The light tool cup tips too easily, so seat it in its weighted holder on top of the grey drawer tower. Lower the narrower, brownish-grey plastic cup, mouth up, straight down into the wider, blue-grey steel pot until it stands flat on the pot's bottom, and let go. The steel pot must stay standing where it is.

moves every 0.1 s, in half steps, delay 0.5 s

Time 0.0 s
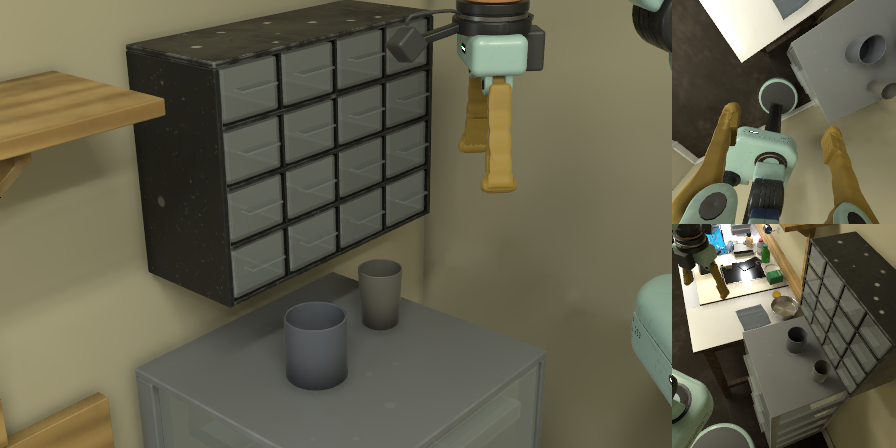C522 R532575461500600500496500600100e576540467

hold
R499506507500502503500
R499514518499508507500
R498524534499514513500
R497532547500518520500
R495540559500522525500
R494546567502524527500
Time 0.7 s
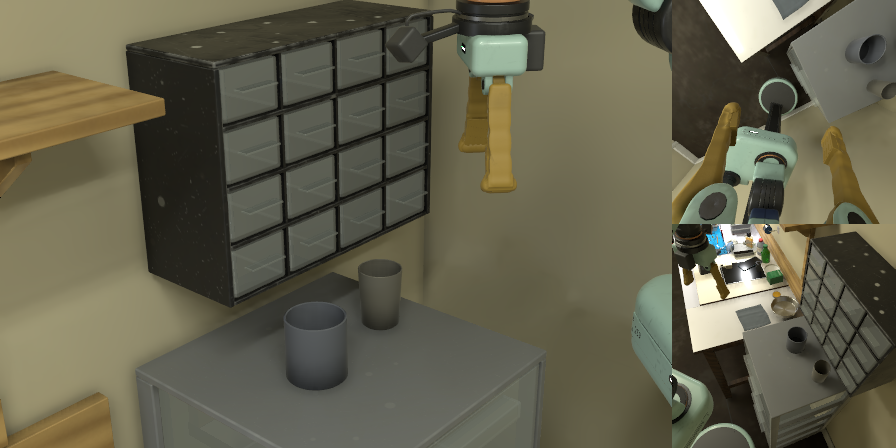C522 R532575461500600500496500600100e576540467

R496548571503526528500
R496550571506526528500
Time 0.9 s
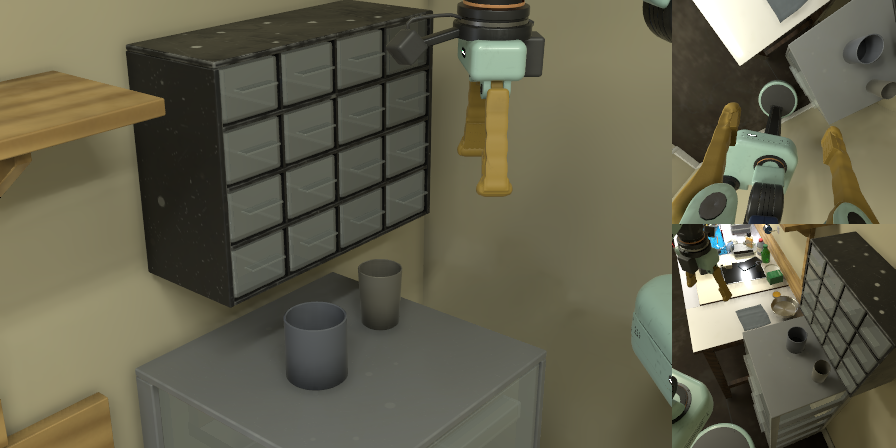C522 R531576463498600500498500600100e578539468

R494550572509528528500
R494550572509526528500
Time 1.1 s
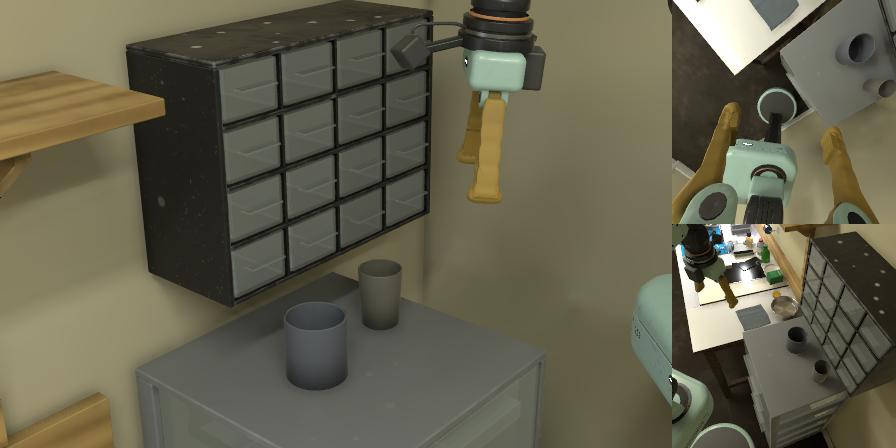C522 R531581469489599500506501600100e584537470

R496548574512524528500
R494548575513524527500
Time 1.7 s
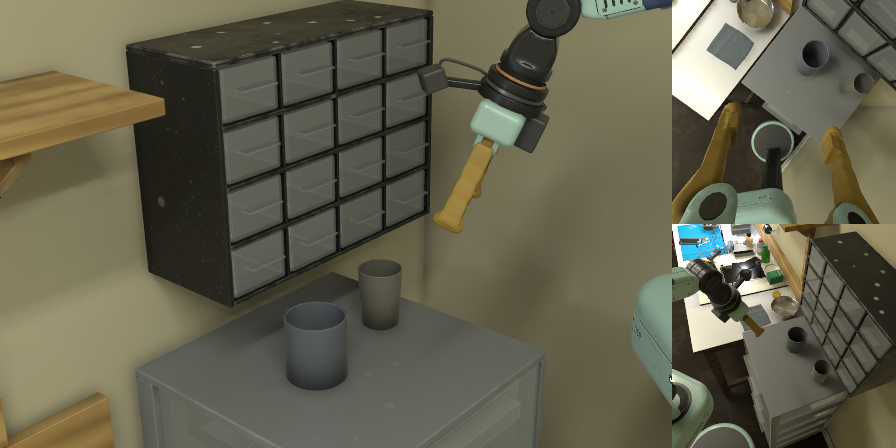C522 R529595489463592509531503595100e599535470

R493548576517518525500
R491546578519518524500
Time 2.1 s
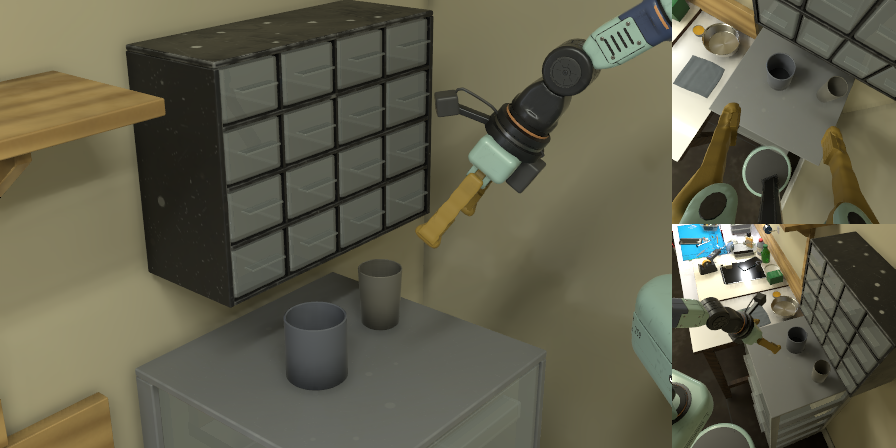C522 R527607506447581526548503588100e599535470

R486546575520514522500
R481546574522514521500
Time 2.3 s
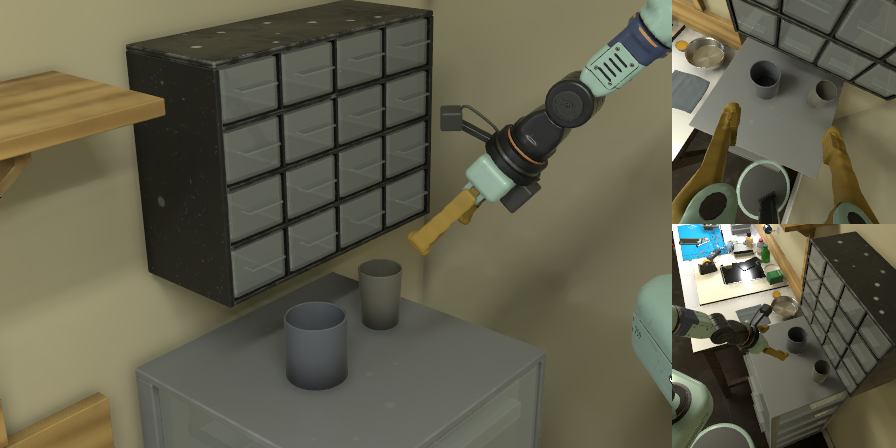C522 R526612513442574534553503584100e595535473

R481542568522512518500
R481538560519508515500
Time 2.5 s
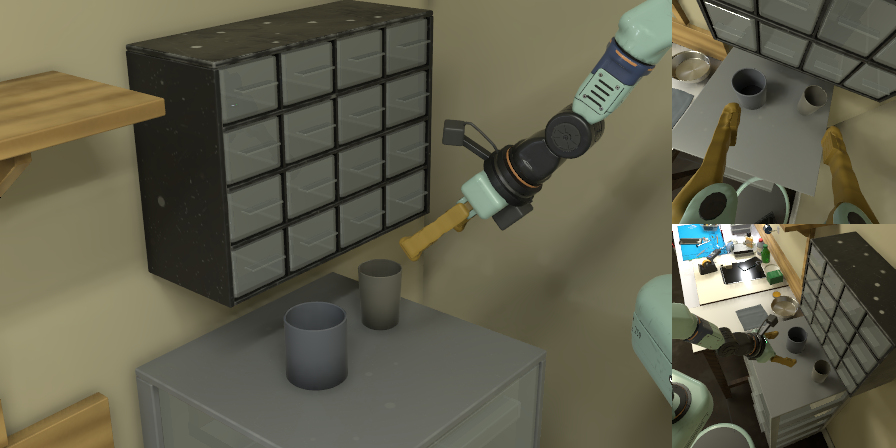C522 R525617521438567542558503581100e588536478

R484530546514506514500
R486520534510504510500
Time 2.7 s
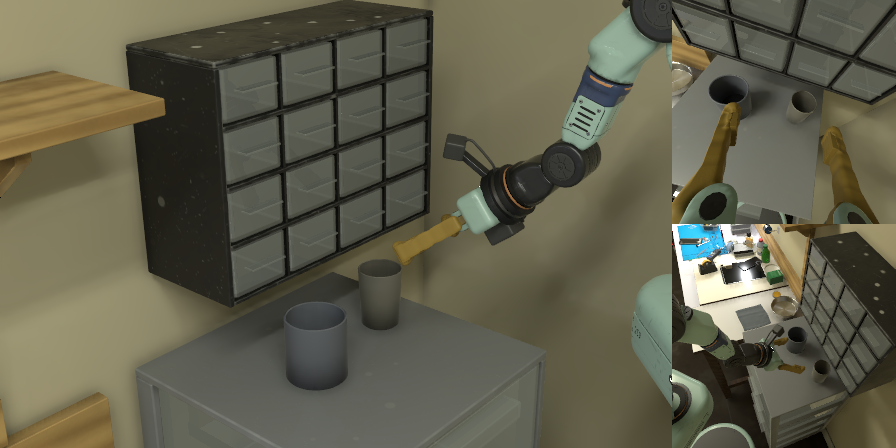C522 R523622529435558549562502579100e580540485

R490512519506502506500
R496506507
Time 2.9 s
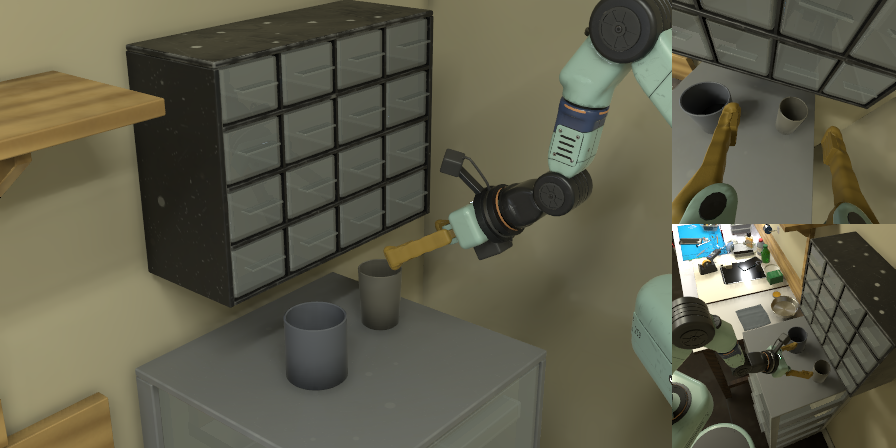C522 R521627537434550556565501576100e573547493

hold
hold
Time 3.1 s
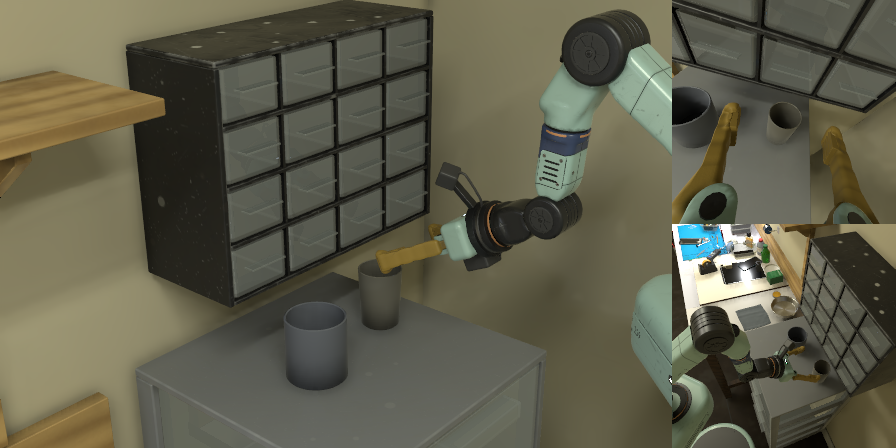C522 R519631543433543560567500574100e568554498

R490516510500500500480
R479532519
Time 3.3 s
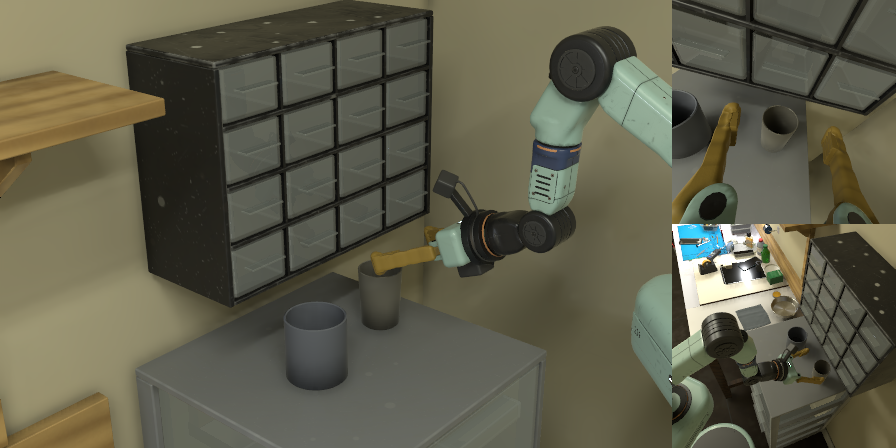C522 R518632546432538562568500573100e566559501

R472536526
R471528527
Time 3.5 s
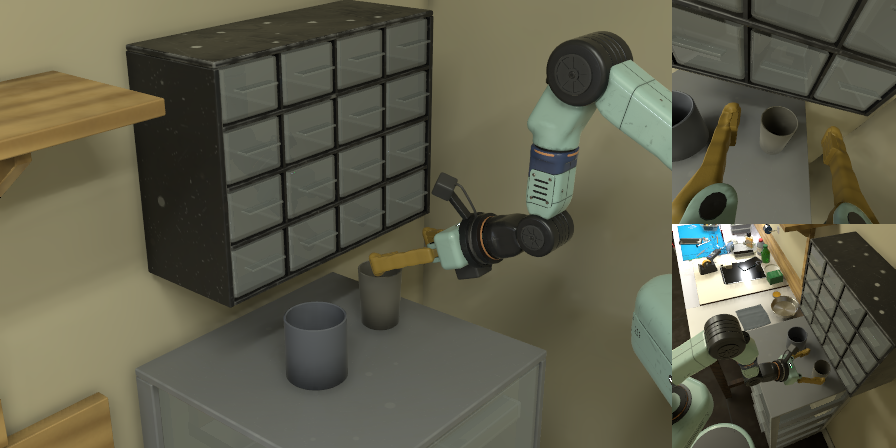C522 R518633546432538563568500573100e565561502

R476518524
R483510517
R492504509
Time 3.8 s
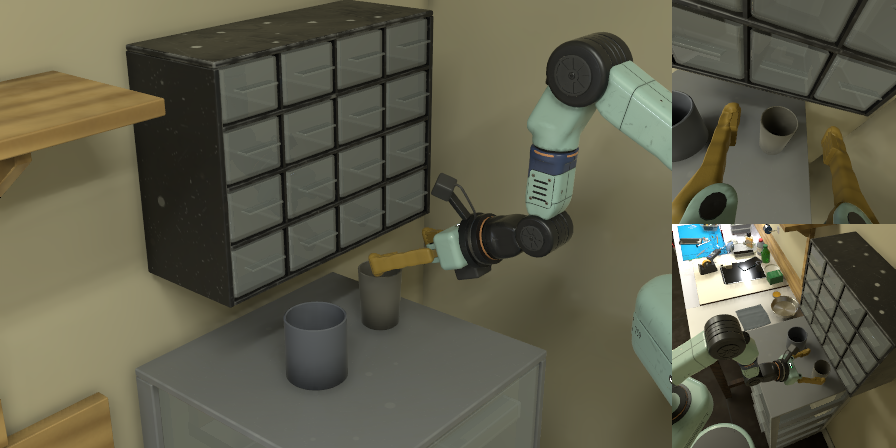C522 R517634547432538563568500573100e565562503

hold
hold
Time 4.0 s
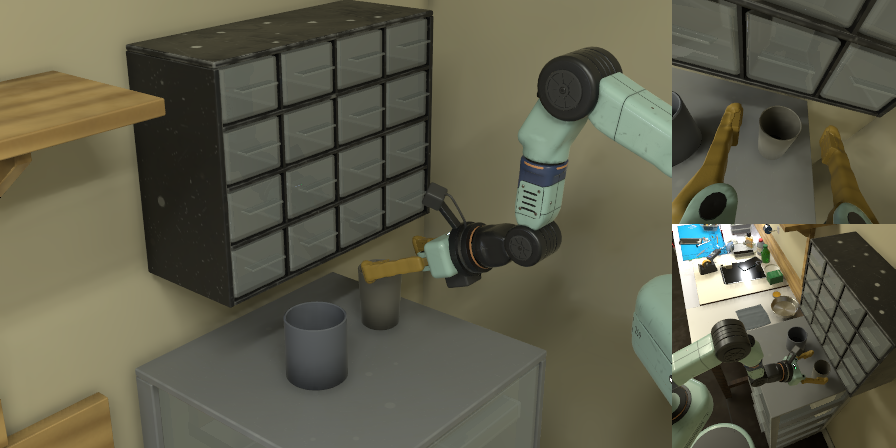C522 R514638550432537563568500573086e563566504

R500500500500500500473
hold
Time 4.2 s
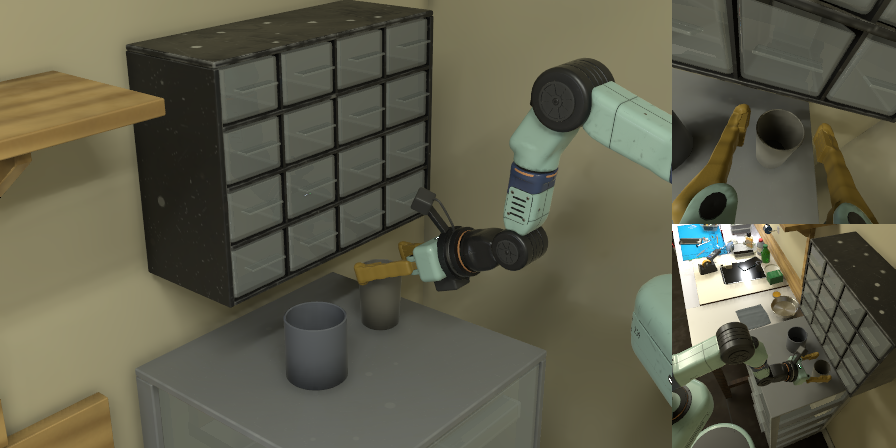C522 R512640552432538563568500573080e562569505

hold
hold
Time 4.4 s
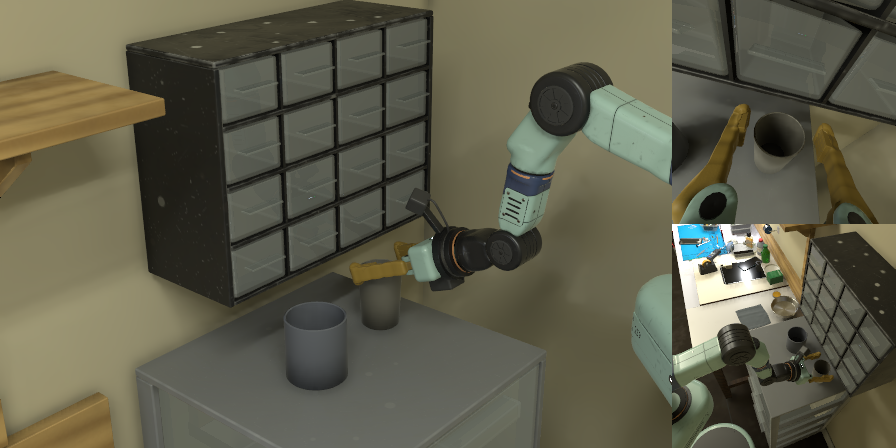C522 R510640554432538563568500573080e562570505

hold
hold
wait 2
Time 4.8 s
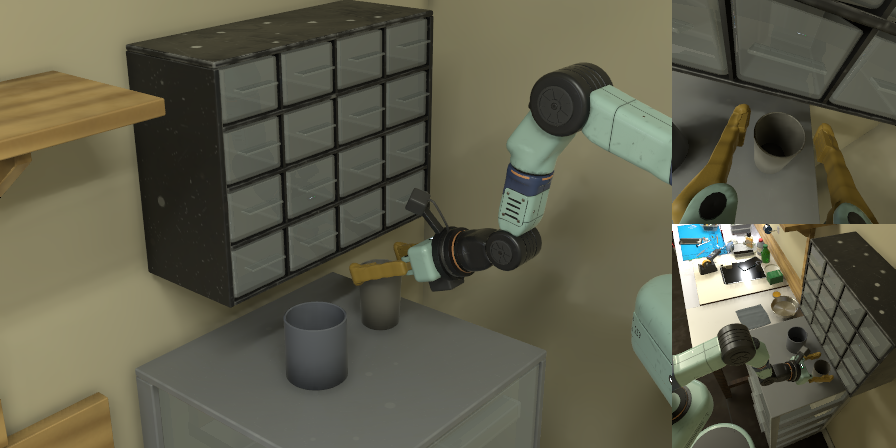C522 R510640554432538563568500573080e562570505

R507494493500502500493
R518490484500504500500
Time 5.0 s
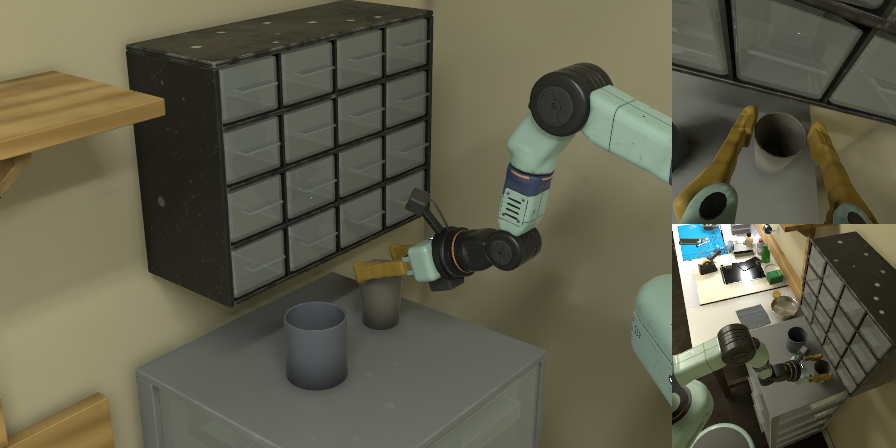C522 R510640554432538563568500573060e562570505

R531484471500508500500
R542478460501510501500
R543462447503510500500
R534444439501508499500
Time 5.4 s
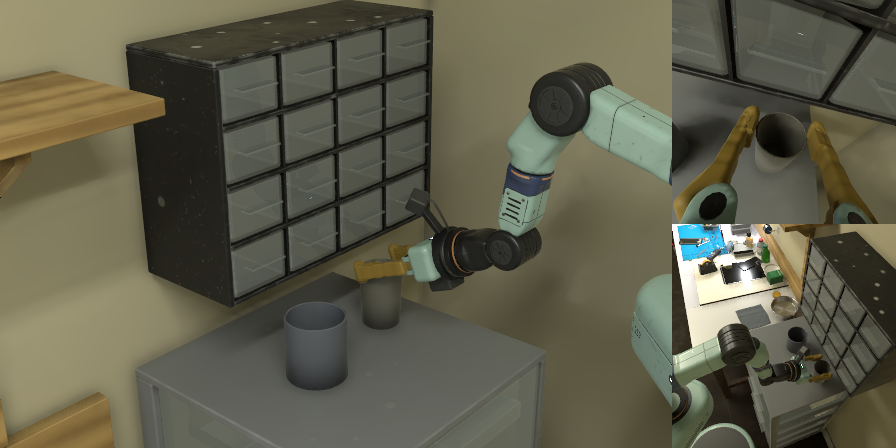C522 R510640554432538563568500573060e562570505

R509422442
R482410447
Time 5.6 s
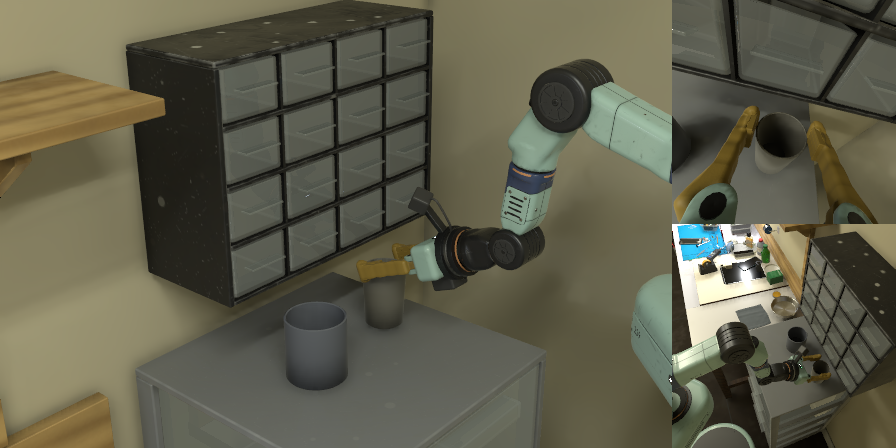C522 R512639552433538564569500572060e562568505

R457416444500496503500
R441430435500492503500
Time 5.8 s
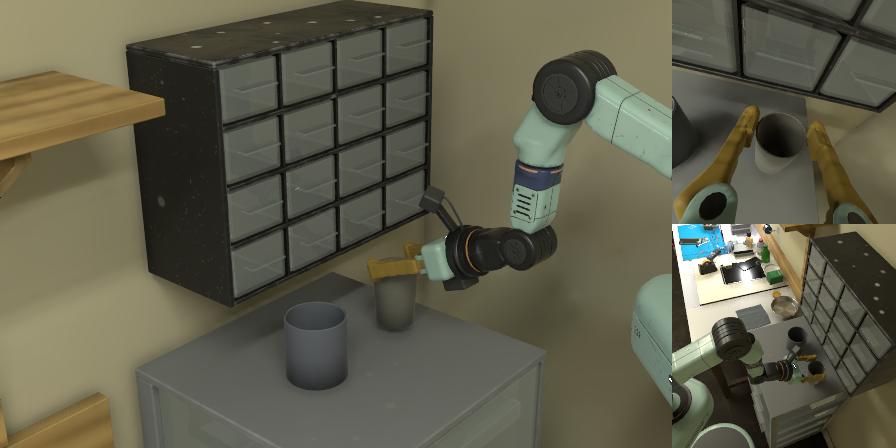C522 R516637548435538566572500570060e562565502

R427458426501488501500
R418484424501486501500
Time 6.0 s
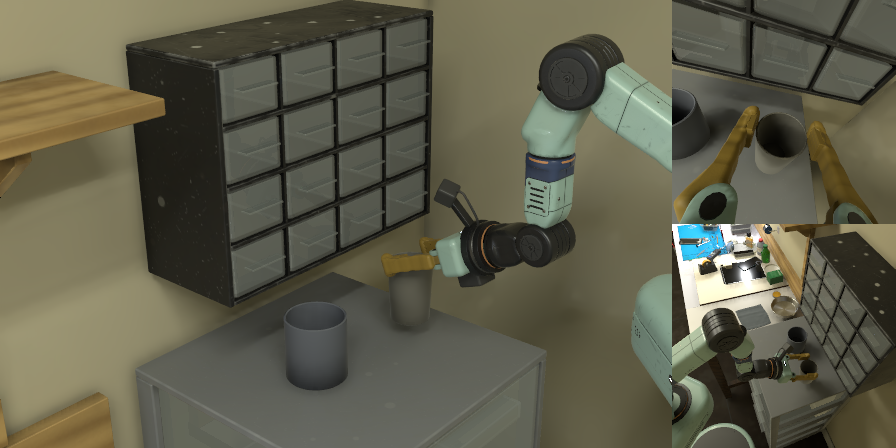C522 R520632542437538568574500568060e563559497

R414502442500488500500
R416508469
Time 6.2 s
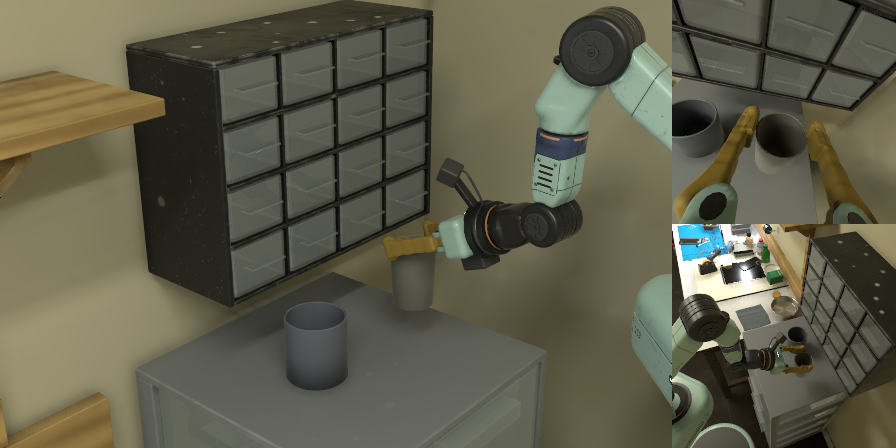C522 R519622536438538569574499567060e566550489

R433506494499498501500
R455504506499502501500
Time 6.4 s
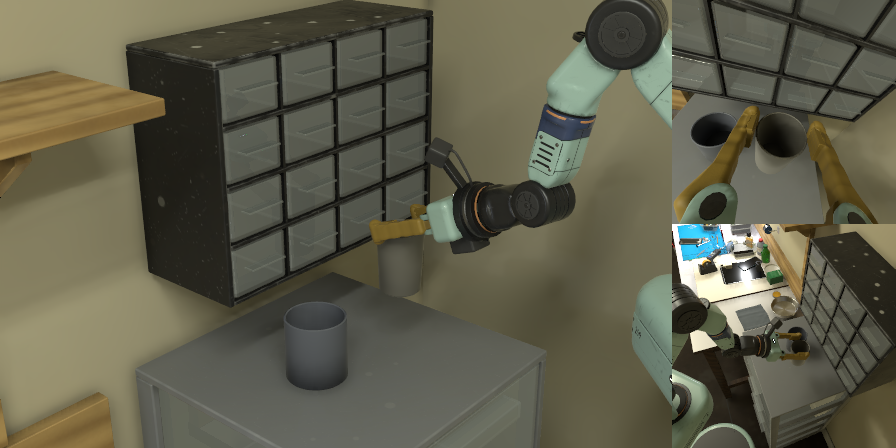C522 R514615529436538567573500569060e569545482

R477502506
R492500503
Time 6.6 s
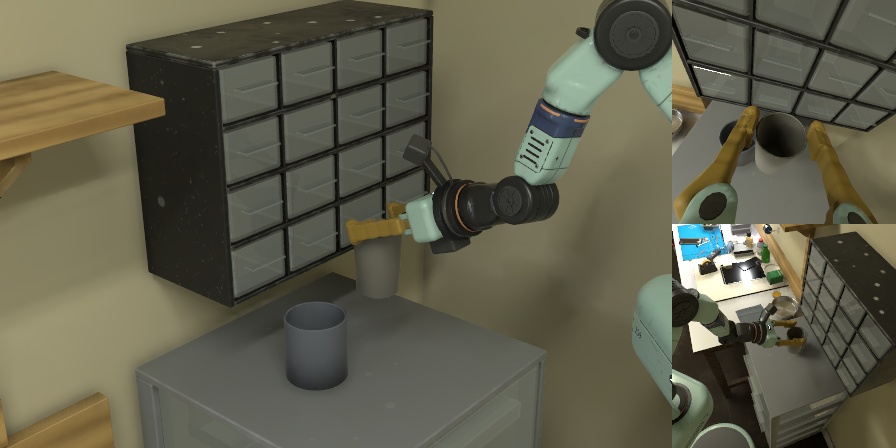C522 R506613521434537565570500572060e567546478

hold
hold
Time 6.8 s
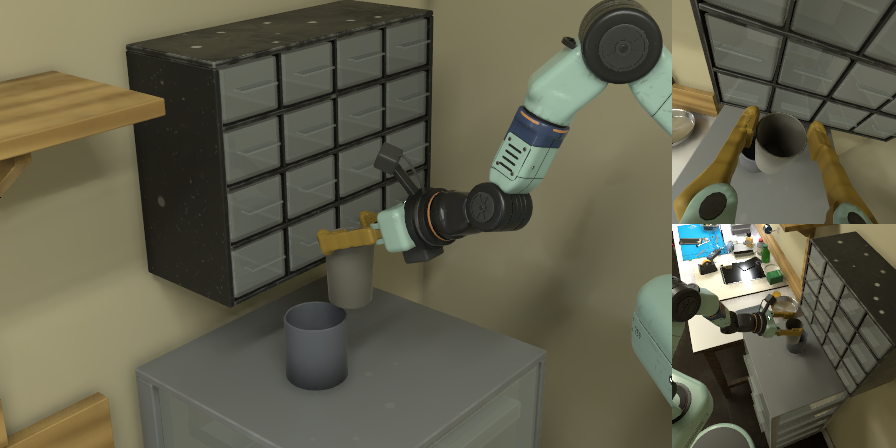C522 R497614517432538563568499573060e564548476

R494504500
R489510500
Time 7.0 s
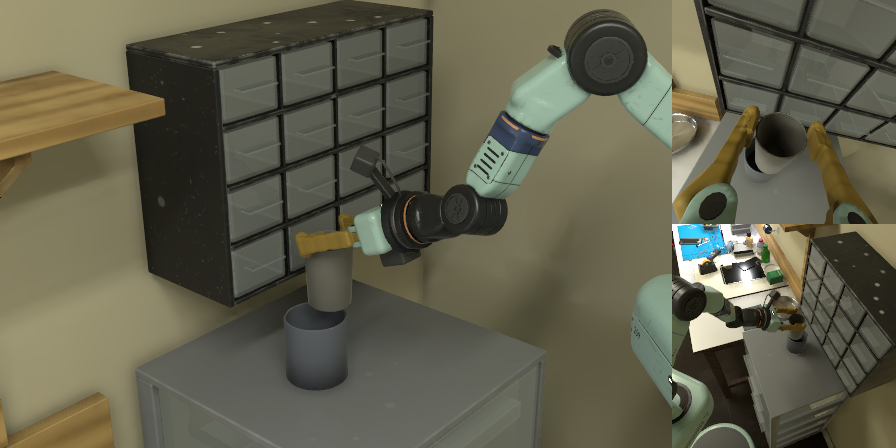C522 R492614518433538564569500573060e561551476

R490520502
R494526500
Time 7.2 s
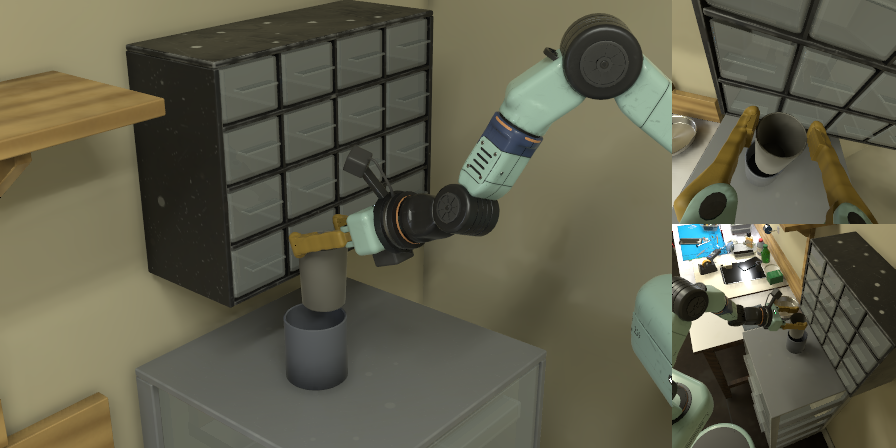C522 R491614518433538564569500573060e560551476

R499534501
R500542500
